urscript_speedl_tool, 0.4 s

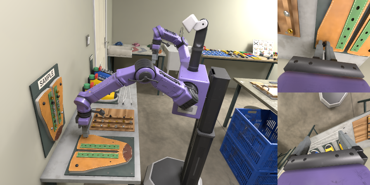R 154 389 1341, 0 100 0, -25 0 -97, 94. L -236 664 770, 0 100 0, 4 0 -100, 12. Base. Camera 707, 4 45 89, 100 -8 0

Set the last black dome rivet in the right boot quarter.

speedl(in_tool([0.000, 0.000, 0.000, 0.00, 0.00, 0.00]), a=5) # right
rq_move(0) # right
speedl(in_tool([-0.001, 0.000, 0.024, 0.00, 0.00, 0.00]), a=5) # left
rq_move(255) # left
set_base([0.000, 0.000, 0.000])
